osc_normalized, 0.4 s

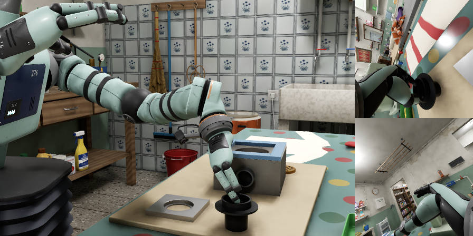R 423 -399 353, 47 88 -3, 81 -42 42, 81, tips 13 -10 103, 18 89 104, 3 90 105. L 614 -190 72, 41 0 -91, 0 100 0, 11, tips 13 -23 103, 13 -57 104, 5 -37 63. Camera 581 -894 326, -10 98 -16, 100 10 -1

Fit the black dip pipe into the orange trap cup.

[0.000, 0.000, 0.000, 0.000, 0.000, 0.000, -1.00, 0.000, 0.000, 0.000, 0.000, 0.000, 0.000, 0.000, 0.000, 0.000, 0.001, 0.006, 0.011, 0.000, 0.000, 0.000, -0.20, -0.003, 0.116, -0.002, -0.006, -0.104, -0.001, 0.000, 0.000, 0.000]
